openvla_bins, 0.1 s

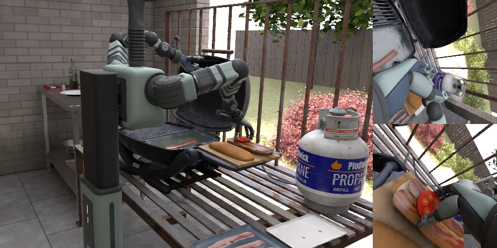R 270 70 1700, -1 97 25, 83 -13 54, 73, tips 13 -4 105, 18 82 106, 3 81 105, -10 77 102. L 77 -288 1680, 98 6 -20, -12 -60 -79, 39, tips 12 -4 104, 13 -74 105, 6 -37 62, -8 -34 55. Base. Camera 772, 2 -97 -24

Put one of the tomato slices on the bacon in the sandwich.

128 128 128 128 128 128 185 128 127 127 128 128 128 128 128 128 128 128 128 128 128 128 128 128 128 124 128 128 128 128 128 128 128 128 128 128 128 128 128 128 128
